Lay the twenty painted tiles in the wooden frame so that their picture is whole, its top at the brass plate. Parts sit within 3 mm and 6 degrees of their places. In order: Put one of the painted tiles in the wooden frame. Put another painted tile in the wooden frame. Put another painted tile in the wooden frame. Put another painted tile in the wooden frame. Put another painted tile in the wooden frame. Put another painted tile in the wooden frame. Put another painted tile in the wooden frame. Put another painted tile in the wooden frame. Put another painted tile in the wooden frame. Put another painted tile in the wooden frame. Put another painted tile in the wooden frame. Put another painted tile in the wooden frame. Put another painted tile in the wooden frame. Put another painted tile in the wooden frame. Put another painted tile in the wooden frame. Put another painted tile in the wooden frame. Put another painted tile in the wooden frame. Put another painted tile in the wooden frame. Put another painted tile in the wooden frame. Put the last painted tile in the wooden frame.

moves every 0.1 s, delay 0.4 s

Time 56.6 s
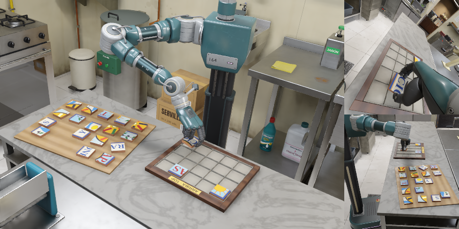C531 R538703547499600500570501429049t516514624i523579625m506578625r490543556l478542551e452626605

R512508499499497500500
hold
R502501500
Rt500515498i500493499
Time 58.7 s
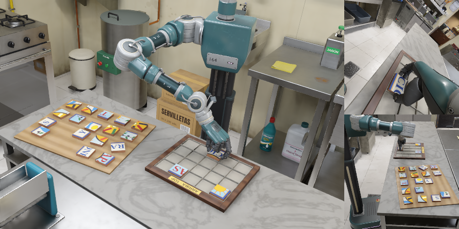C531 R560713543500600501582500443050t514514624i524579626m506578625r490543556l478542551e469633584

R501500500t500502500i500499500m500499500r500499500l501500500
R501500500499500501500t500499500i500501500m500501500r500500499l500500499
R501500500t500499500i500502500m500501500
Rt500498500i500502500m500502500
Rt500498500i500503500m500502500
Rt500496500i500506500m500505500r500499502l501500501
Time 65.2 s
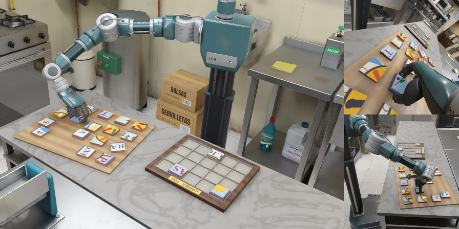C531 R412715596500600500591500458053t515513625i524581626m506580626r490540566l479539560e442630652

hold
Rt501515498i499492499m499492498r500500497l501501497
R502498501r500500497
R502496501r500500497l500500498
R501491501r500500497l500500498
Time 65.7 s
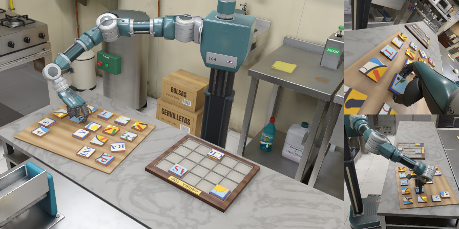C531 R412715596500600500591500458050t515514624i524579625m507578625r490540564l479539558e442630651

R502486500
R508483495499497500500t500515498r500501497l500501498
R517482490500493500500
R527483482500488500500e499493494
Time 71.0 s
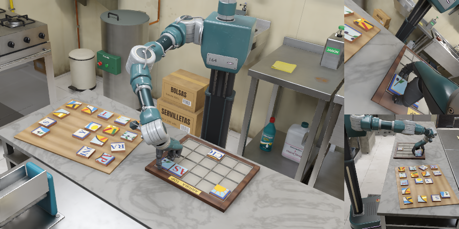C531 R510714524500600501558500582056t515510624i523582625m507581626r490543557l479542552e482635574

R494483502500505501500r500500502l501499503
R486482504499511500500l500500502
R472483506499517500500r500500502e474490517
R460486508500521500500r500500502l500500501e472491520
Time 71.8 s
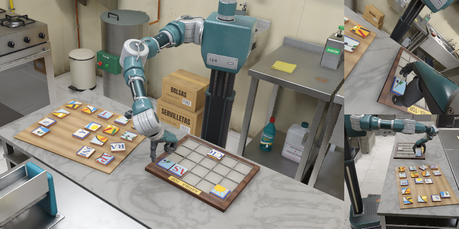C531 R503705526499600500569501572062t515508624i523585625m507585626r490540564l479539558e474630579

R440499511500529500500e481502526
R441502511499529501500e483505523
R441505511499529501500e487507520
R443507511500528501500e492510514
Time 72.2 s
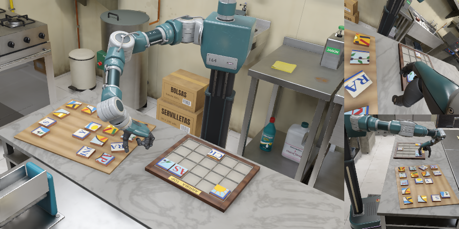C531 R482702529500600500589500545062t515508624i523585625m507585626r490540566l479539559e461628592

R451508509500524500500e497515507
R462511507499519500500e500518504
R477512505500513501500
R489510503500509501500
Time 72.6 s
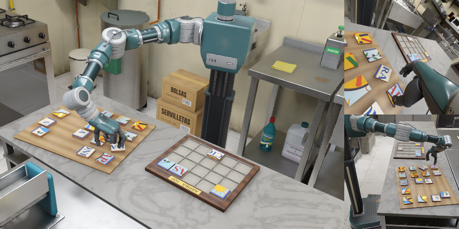C531 R452703535500600500600500497062t515508624i523585625m507585626r490540566l478539559e453630604

R497505501
hold
hold
hold
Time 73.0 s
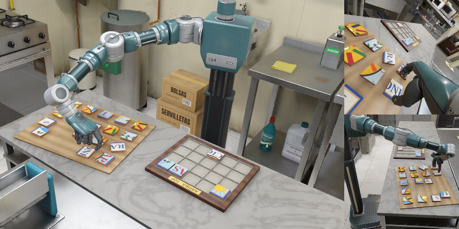C531 R435708538500600500595500468062t515508624i523585625m507585626r490540566l478539559e452635607

hold
hold
R503499502500501500500
hold
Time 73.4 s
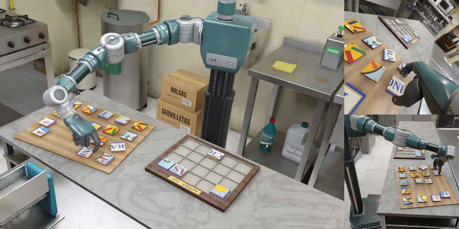C531 R433709538500600500593500464062t515508624i523585625m507585626r490540566l478539559e452636607

hold
hold
R501506501
R500512500
R500513500
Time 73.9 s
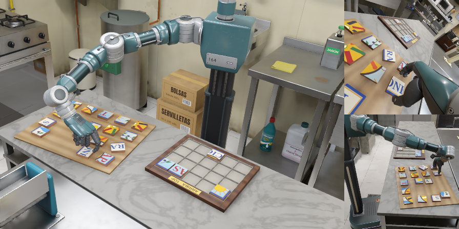C531 R434709538500600500593500464062t515508624i523585625m507585626r490540566l478539559e452636607

R502508501
R502503502
R502500502
hold
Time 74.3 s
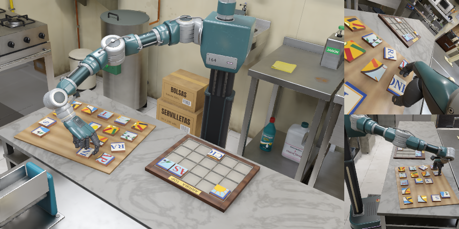C531 R433712538500600500593500464062t515508624i523585625m507585626r490540566l478539559e453638606

hold
R502500501499499500500t500506500i500495500m500494500
Rt500511500i500489500m500489500
Rt500505500i500498500m500498499
Rt500499500i501500500m500499499
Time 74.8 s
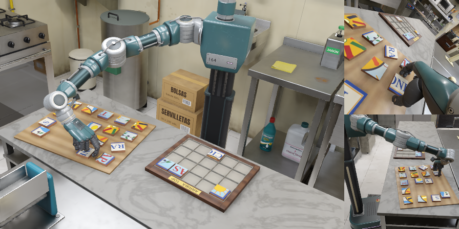C531 R433715538500600500593500464062t515508624i523585625m507585626r490540566l478539559e454640605

Rt500505500i500498500m500497499r500500499
Rt501511499i500494499m500493499r500500497l501501498
Rt501515498i499492499m500492499
Rr500500497l501501497
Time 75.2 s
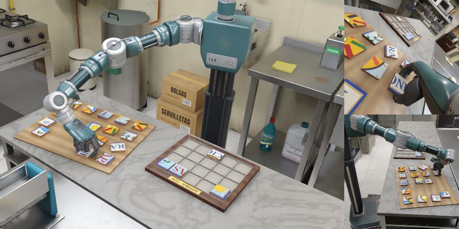C531 R433715537500600499593500464052t515513624i523580626m507580625r490540566l478539559e454640604

R503497502t501515498i499493499m499492498r500500497
R503491502l500500498
R503486501500501501500t500515498r500500497l500500498
R509482502500505501500
R517482504500510500500r500500497l500501498
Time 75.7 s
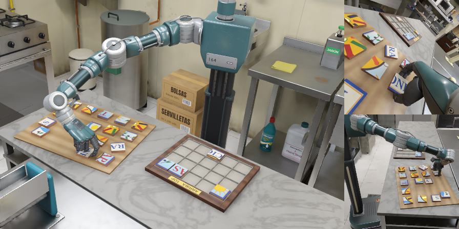C531 R433715537500600500593500464049t515514624i524579625m507579625r490540563l479540557e454640604

R528484506500514500500
R538486506500517500500r499501498l500501498
R548488506499521500500
R555491507499524500500
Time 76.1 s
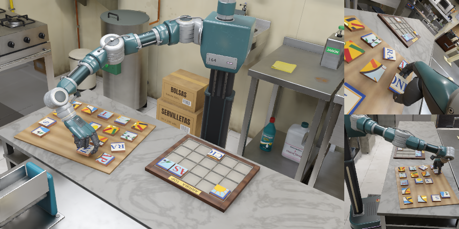C531 R434711537499600500592501462049t515514624i523579625m506578625r491540560l479540554e451637609

R556493508499524500500r500501499l500501499e493484527
R554494508500523499500
R550495507500522499500
R544497506500519499500r500501499e501482499
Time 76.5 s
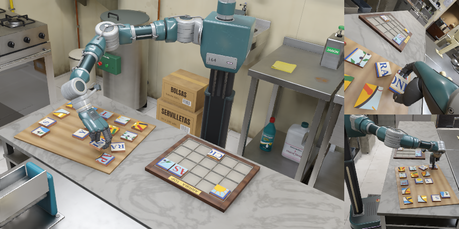C531 R449705540499600500580501440049t515514624i523579625m506578625r490541557l479541552e444630626

R539498506499517499500e501488497
R537498506500516499500e501499496
R538499506500516499500
R539499505500517500500
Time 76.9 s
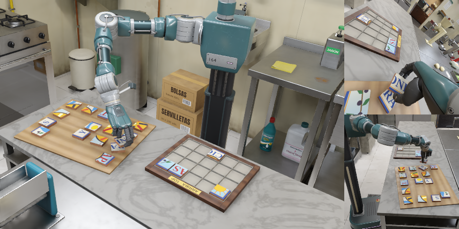C531 R471703542499600500555501416049t515514624i523579625m506578625r490542557l478542551e443623635

R541500505500518500500
R547500505499521500500
R555501506499525500500
R560501507499527500500e521520443
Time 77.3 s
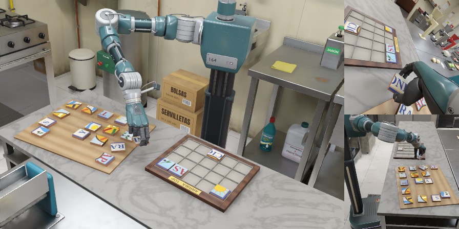C531 R487702544500600500534500406049t515514624i523579625m506578625r490542556l478542551e443620633

R562502507499527500500e531521433
R561504508499527500500e544525429
R560507509500528499500e553531433
R554508508500525500500e556532444
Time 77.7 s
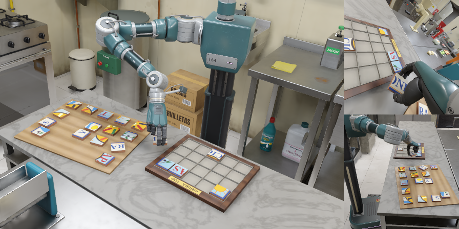C531 R504702546500600500509500400049t515514624i523579625m506578625r490542556l478542551e446627621

R544509507500520500500e552529460
R530510505500515500500t499515498i500493500
R518511503500510500500
R508508501500505500500
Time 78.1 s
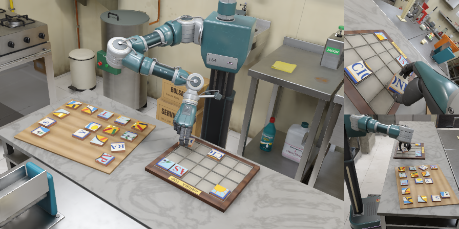C531 R533705549500600500464500407049t515514624i523579625m506578625r490542556l478542551e463638591

R503503501
hold
hold
R501499500500500501500
